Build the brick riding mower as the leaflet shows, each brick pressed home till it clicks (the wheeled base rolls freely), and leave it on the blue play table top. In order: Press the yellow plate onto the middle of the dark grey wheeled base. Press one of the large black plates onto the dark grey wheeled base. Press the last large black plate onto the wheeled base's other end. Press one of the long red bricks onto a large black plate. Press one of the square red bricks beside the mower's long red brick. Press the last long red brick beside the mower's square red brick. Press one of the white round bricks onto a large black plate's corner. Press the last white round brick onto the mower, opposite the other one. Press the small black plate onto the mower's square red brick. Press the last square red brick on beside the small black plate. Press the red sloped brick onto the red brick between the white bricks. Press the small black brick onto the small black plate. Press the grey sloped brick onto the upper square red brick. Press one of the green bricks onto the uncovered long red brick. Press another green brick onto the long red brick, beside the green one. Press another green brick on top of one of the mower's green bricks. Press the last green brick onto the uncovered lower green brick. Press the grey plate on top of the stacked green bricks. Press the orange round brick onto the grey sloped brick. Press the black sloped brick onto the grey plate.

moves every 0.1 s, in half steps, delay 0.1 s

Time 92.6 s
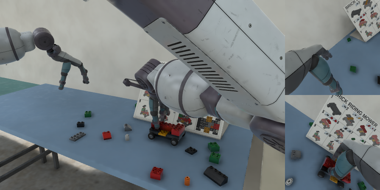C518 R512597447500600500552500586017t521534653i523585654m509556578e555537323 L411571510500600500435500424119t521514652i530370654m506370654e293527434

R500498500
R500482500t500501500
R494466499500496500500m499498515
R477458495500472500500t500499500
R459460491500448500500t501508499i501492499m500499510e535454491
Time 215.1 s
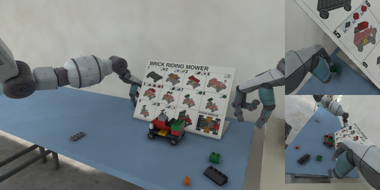C518 R575572397500600500436500577019t521531653i522586655m509554593e572485275 L490604531500600500420500440012t521466653i523420654m509446588e374552453

Lm500500496
Lt502480495m500500496
L500498500
L498484500m500500496
L493464496500498502500
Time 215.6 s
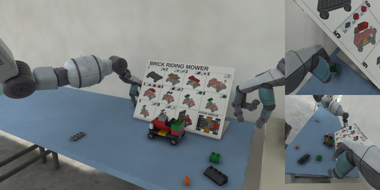C518 R575572397500600500436500577019t521531653i522586655m509554593e572485275 L490603530500600500420500440012t521466653i523420655m509446582e373552453

L471442481500494502500m500499497
L447430462500492500500
L421434440500490500500
L413444421498488500500
L432452401498488500500
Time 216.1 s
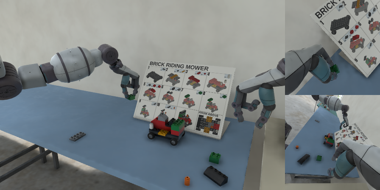C518 R575572397500600500436500577019t521531653i522586655m509554593e572485275 L475587518501600501426501433013t521466653i523420655m509445579e355553449

L466456386498488502500
L506464379497488503500
L542472376498486502500
L567478382500486502500
L582482389500488502500
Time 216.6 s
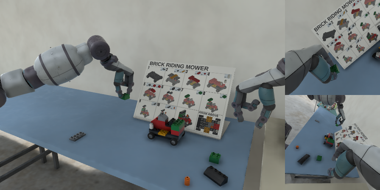C518 R575572397500600500436500577019t521531653i522586655m509554593e572485275 L478578487501600500434501425013t521466653i523420655m509445579e355562437

L593486396500488502500e603530471
L598490401500488502500e609524469
L603492406500488502500e616522464
L606492411500486502500e616512468
L605498413500486500500e608494493
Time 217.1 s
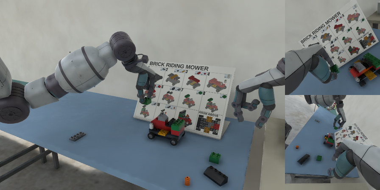C518 R575572397500600499436500577019t521531653i522586655m509554593e572485275 L504575460500600500444500417013t521466653i523420655m509445579e384568428

L606496417500488500500e607488491
L599506422500490500500e603494470
L591508430500492500500e591496459
L562516452500494500500
L532520474
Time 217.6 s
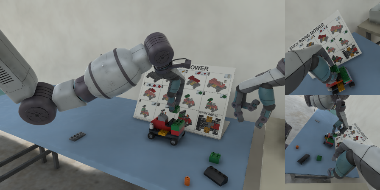C518 R576572396500600500436500577019t521531653i522586655m509554593e572485275 L529577442499600500452499412013t521466653i523420655m509445579e409566421

L510516492
hold
hold
hold
hold
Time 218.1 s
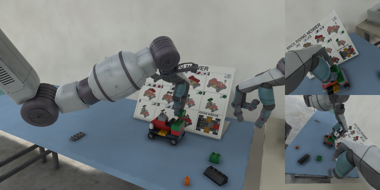C518 R575572397500600500436500577019t521531653i522586655m509554593e572485275 L530579441500600500452500412013t521466653i523420655m509445579e409566420

L501502504
L502508509498502500500
L502516511
L502524509t503481494m500499499
L503522505
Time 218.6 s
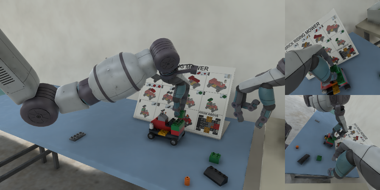C518 R575572397500600500436500577019t521531653i522586655m509554593e572485275 L531582442500600499451499413013t521466653i523420655m509445579e409567420

L502516500
hold
L498502500
hold
hold
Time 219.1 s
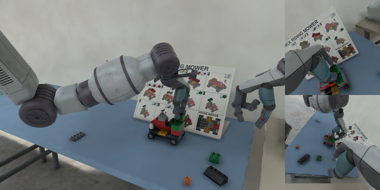C518 R575572397500600500436500577019t521531653i522586655m509554593e572485275 L531584443500600499452499413013t522466653i523420655m509444579e408567420

hold
L500500502500502500500
L498500502500504500500
L498502502
L498506502
L500506500
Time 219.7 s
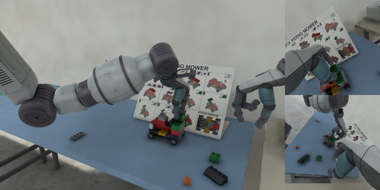C518 R575572397500600500436500577019t521531653i522586655m509554593e572485275 L530584443500600499450499413013t522466653i523420655m509444579e407567420

L500506500
L500510500
L498516500
L498520498
L498524498
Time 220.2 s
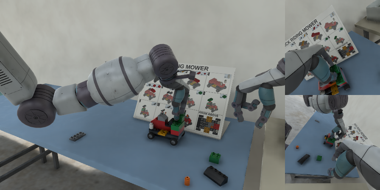C518 R575572396500600500436500577019t521531653i522586655m509554593e572485275 L530585443500600499450500413013t522466652i523420655m509444579e407567420

L498524498t501481496i503520494
L498522500
hold
hold
L500508502
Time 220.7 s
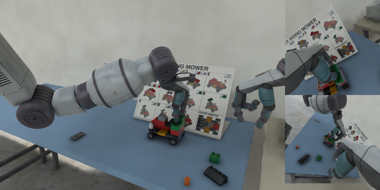C518 R575572396500600500436500577019t521531653i522586655m509554593e572485275 L530587442500600499450499413013t521465653i523420655m509444578e406568419

L500504502t501486497i502515496
L500502502t501495499i501505499
Lt500500499i500499500
L500500500t500501500
Li500499500
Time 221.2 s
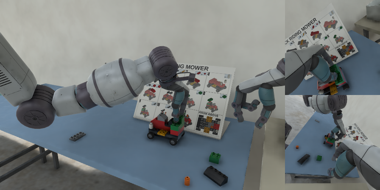C518 R575572397500600500436500577019t521531653i522586655m509554593e572485275 L530587443500600499450499413016t521467653i523418655m509444578e406568420

L502500500
Lt500502500i499498500
Lt500502500i499497500
Lt500502500i500498500
R498502500t500497500i500502500 L500498502i500498500m500501502
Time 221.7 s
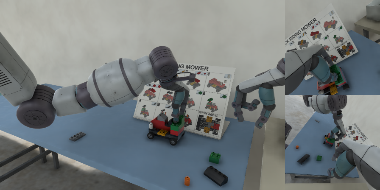C518 R575572397500600500436500577019t521531653i522586655m509554593e572485275 L530587443500600499450499413019t521470653i522415655m509444578e406568420

R489512504500496500500t500495500i499505500 L500486502t500499500m500501507e504494511
R476524507500488500500t500495500 L493470503t500499500
R456546513500476500500 L469452518500502500500m500500507
R436566519500466500500i500501500 L441446534m499500507
R428576521498462500500 L413458550500504502500m499500506e430500540
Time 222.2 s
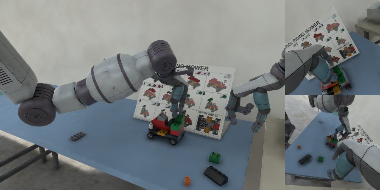C518 R569579398500600500426500568027t521526653i522590655m509554593e573492281 L526579445500600500449500414019t521469653i523414655m509445587e403567424

R434572520498464500500 L392478562500504502500m500501504e405500542
R456558515500478500500 L385488567498504500500t500501500m500500502e389498537
R478540505500492500500 L385492565498506500500e386494532
R494518501 L386492563500506502500m500500501e385488530
L386496563500504502500m500500501e383484527
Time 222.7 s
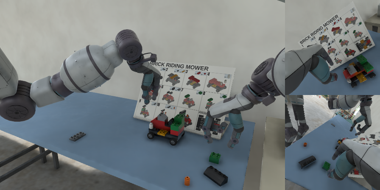C518 R557594402500600499414500551027t521525653i522591655m509554593e572501290 L497573462500600499445500416020t521470653i523414655m508446592e374566434

L387494565500504502500e382476523
R500500500 L385496567500504502500e381470519
L385494567500506500500e380464516
L386496563e379460512
L388494563500504500500
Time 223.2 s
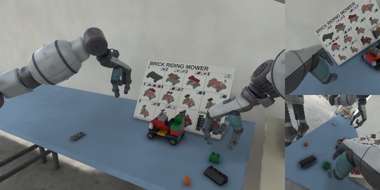C518 R556595402500600499414500551027t521525653i522591655m509554593e572501290 L466572479500600500441500419020t521470653i523414655m509446593e341557438

L387492565500506500500
L385496565
L387494565500504500500
L387494565500504500500
L387494565500504502500
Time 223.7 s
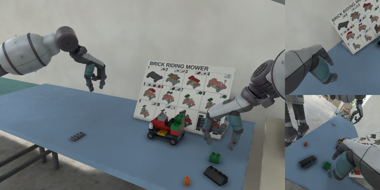C518 R556594402500600500414500551027t521525653i522591655m509554593e572501289 L435570496500600500438500422020t521470653i523414655m509446593e309539438

L392498560500504502500
L406502553500504500500
L435510537
L465514521
L486512507
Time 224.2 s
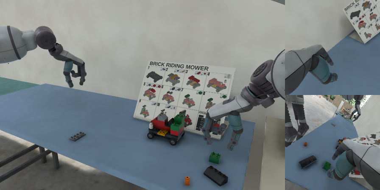C518 R556594402500600500414500551027t521525653i522591655m509554593e572501289 L412570510500600500435500424020t521470653i523414655m509446593e293524436

L497502503500500500500
L500500500
hold
hold
hold
R496510499
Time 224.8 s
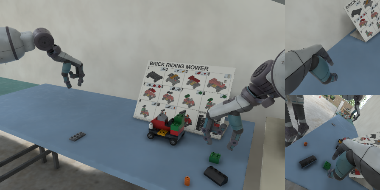C518 R556594402500600500414500551027t521525653i522591655m509554593e572501290 L411571510500600500435500424020t521470653i523414655m509446593e292524435

R490522498
R484538497500502500500
R484548497500504500500
R490544498
R498530500
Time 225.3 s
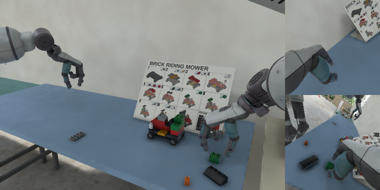C518 R553603401500600499415500552027t521525653i522591655m509554593e571505291 L411571510500600500435500424020t521470653i523414655m509446593e292524435

R500516500
R498506500
hold
Rt500502500i500498500
Rt500505500i500495500
Rt500509500i501492500
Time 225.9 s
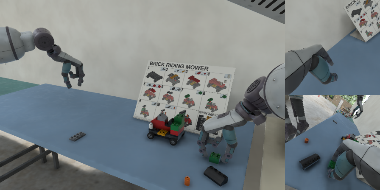C518 R553606402500600500415500552025t521526653i522590655m509554593e570506291 L411571510500600500435500424020t521470653i523414655m509446593e292524435

Rt500511500i501490500
Rt500510500i501490500
Rt501503499i501495499m500500499
Rt501510497i502489497m500500496
Rt502517494i503482494
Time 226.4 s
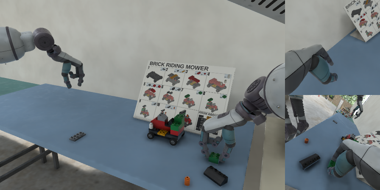C518 R553606402500600500415500552014t521534653i523582655m509554592e570506291 L411571510500600500435500424020t521470653i523414655m509446593e292524435

Rt502518495m500500496
Rt502520495i503481494m500500496
Rm500500496
Rm500500496
Rm500500496
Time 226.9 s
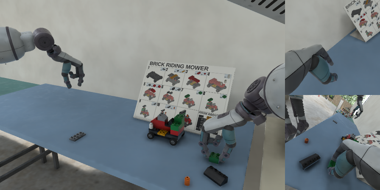C518 R553606402500600500415500552013t521535653i524581655m509555585e570506291 L411571510500600500435500424020t521470653i523414655m509446593e292524435

R500498500e504492501
R500482500m500500496
R500462500
R496428507
R488402518m500501498
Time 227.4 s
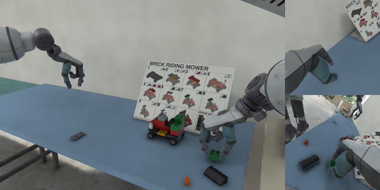C518 R553600402500600500415500552013t521535653i524581655m509555580e572502289 L411571510500600500435500424020t521470653i523414655m509446593e292524436

R464396541
R445408566e512486539
R430432585e510504566
R421454597e506520583
R418474594e501530590
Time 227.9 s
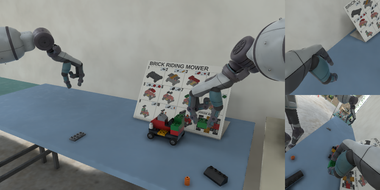C518 R540577417501600500415501552013t521535653i524581655m509556578e574501302 L411571510500600500435500424020t521470653i523414655m509446593e293524435

R428480586e496526585
R450498559e493520560
R473514531
R492514510
hold
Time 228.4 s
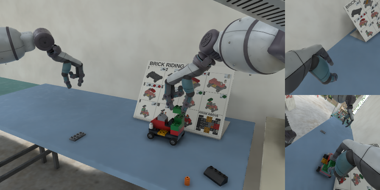C518 R526576434500600499415501552013t521535653i524581655m509556578e573506316 L411571510500600500435500424020t521470653i523414655m509446593e293524435

hold
hold
Rt503520494
hold
hold
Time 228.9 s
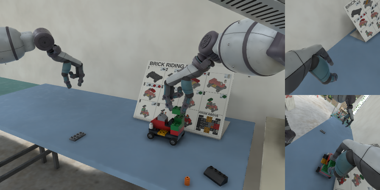C518 R526576434500600499415501552013t521535653i524581655m509556578e573506316 L411571510500600500435500424020t521470653i523414655m509446593e292524435

R497506493
R494516489500502500500
R494532490500504500500
R495542495
R497538497
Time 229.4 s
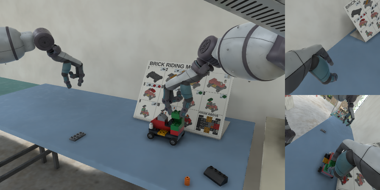C518 R525582432500600499416501554013t521535653i524581655m509556578e572508314 L411571510500600500435500424020t521470653i523414655m509446593e292524435

R500526500
R502512500
hold
hold
hold
Rt504519495
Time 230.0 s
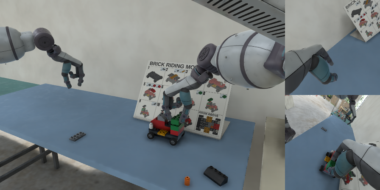C518 R525585432500600499416501554013t521535653i524581655m509556578e571509314 L411571510500600500435500424020t521470653i523414655m509446593e292524435

hold
hold
R500500502
R499502504500498500500
hold
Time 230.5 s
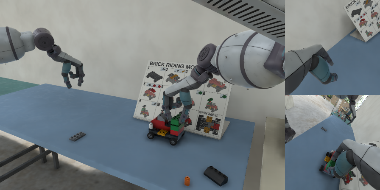C518 R525585432500600499416501554013t523535653i524581655m509556578e571510315 L411571510500600500435500424020t521470653i523414655m509446593e292524435

R500504502
R500504500
R500506500
R500508500
R500510500
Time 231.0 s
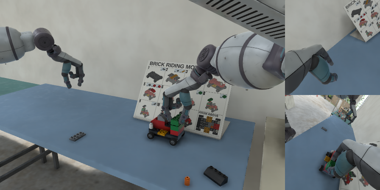C518 R525586432500600500415500553013t523535653i524581655m509556578e571510315 L411571510500600500435500424020t521470653i523414655m509446593e293524435

hold
R502506500t502515496i502486496
R502504500t500505499i500495499
R500502500t500499500i500501500
hold
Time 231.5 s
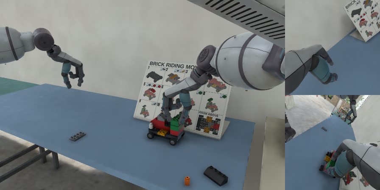C518 R525586432500600499415500553014t522534653i524581655m509556578e571510315 L411571510500600500435500424020t521470653i523414655m509446593e292524435

Rt500499500
Ri500501500
Rt500498500i499502500
Ri500502500
hold
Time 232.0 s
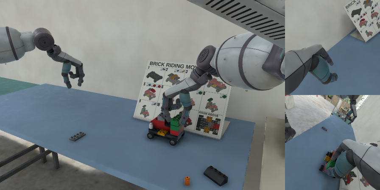C518 R525587432500600499415501553018t522531653i523584655m509556578e571510315 L411571510500600500435500424020t521470653i523414655m509446593e293524435

R500498500t500499500i500501500m500499506
R500494500m500498509
R502486500t499499500m500498509
R504474499i499500500m500500508
R509468498m500501506e509480496
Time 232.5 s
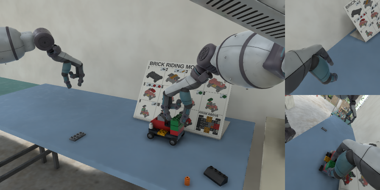C518 R526584432500600500415500553019t522530653i523585655m509553589e571509315 L411571510500600500435500424020t521470653i523414655m509446593e292524435

R524478493m500500503
R535494491m500500502
R528504492
R515508497
R506510499
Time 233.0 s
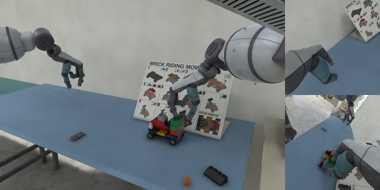C518 R532582431500600499415500553019t521530653i522585655m509554593e572507313 L411571510500600500435500424020t521470653i523414655m509446593e292524435

R502512500
R500512500
R500512498i500501500
R502516498
R502520498
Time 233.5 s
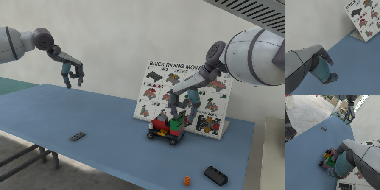C518 R532583431500600500415500553019t521530653i523585654m509554593e572508313 L411571510500600500435500424020t521470653i523414655m509446593e292524435

R500520498
R501524496i499503501
hold
R503524497i499504501
Ri499505502
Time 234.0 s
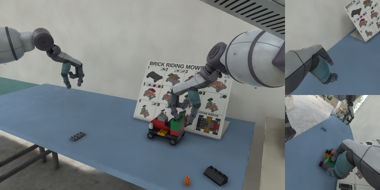C518 R532584431498600501415498553018t521530653i523583654m509554593e572508312 L410571510500600500435500424020t521470653i523414655m509446593e293524435

hold
Ri499506502
R503522497
R500516498i499506501
R500510498
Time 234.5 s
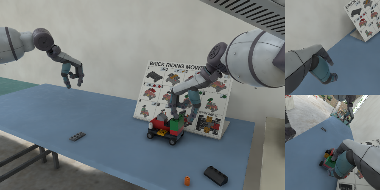C518 R532583431498600501415498553020t521530653i522586655m509554593e572508312 L410571510500600500435500424020t521470653i523414655m509446593e292524435

R500502500
R500496500i500502501
R500488500
R500484500i500499500
Ri500496499
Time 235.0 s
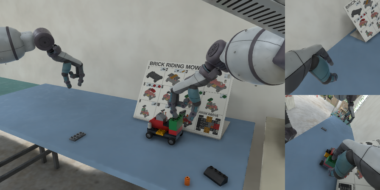C518 R532581431500600500415500553022t521530653i522590656m509554593e572507312 L411571510500600500435500424020t521470653i523414655m509446593e292524436

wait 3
Ri500499500
hold
hold
R500484500
R500466500e506482499
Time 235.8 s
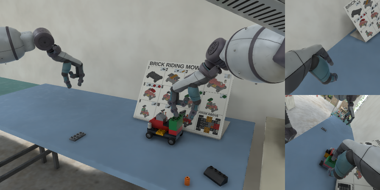C518 R532581431500600499415501553020t521530653i522586655m509554593e573506312 L411571510500600500435500424020t521470653i523414655m509446593e292524436

R500458500e509478498
R498464500e507484497
R498478500
hold
hold
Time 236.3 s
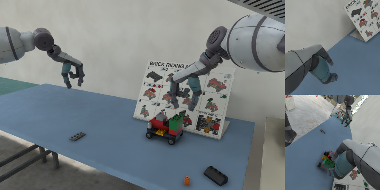C518 R532572431501600500415501553020t521530653i522586655m509554593e574503312 L411571510500600500435500424020t521470653i523414655m509446593e292524436

hold
hold
Rt500496501i500506501
Rt500483503i499520502
Rt500468501i499532500
Rt501464498i500532497
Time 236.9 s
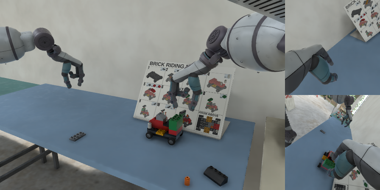C518 R532572431500600499415501553037t521519655i522600657m509554593e574503312 L411571510500600500435500424020t521470653i523414655m509446593e292524436

Rt500473496i500524496
hold
hold
hold
hold
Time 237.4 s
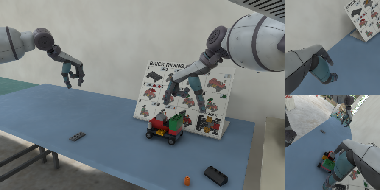C518 R532572431500600499415501553085t521487652i521629653m509554593e574503312 L411571510500600500435500424020t521470653i523414655m509446593e292524436

R483504502500504500500t500506501i500491502
R460510505500512500500t500510501i500487502
R426518510500528500500t500512501i500486502
R397522512502542500500t500511500i500489500
R382524513502548500500t500511500i500490500e475556503
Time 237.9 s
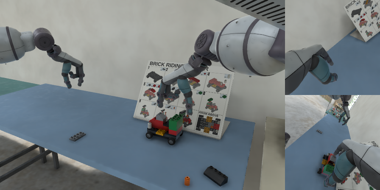C518 R517576433500600499427501569064t521500653i521614655m509554593e573506313 L411571510500600500435500424020t521470653i523414655m509446593e292524435

R378526514502550500500t500511500i500489498e465576511
R376526516502552500500t500509499i500490493e458584522
R376526516502552500500t501509494i500495496
R371528517502554498500t500504497i500498495
R365530517502558498500t500504494
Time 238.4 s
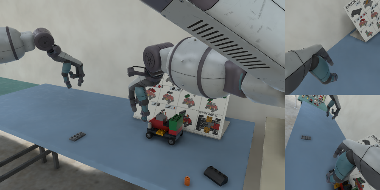C518 R484583437499600498468501595042t522515649i522601649m509554593e559531320 L411571510500600500435500424020t521470653i523414655m509446593e292524436

R361528518502560498500t500503503i500496500m500500499
R361528518503560497500t500498503i500500499m500501500
R361528516501560496500t498500498e346616568
R361530516501560496500e333600570
R365530517501556496500t500500496i500501500e328584562
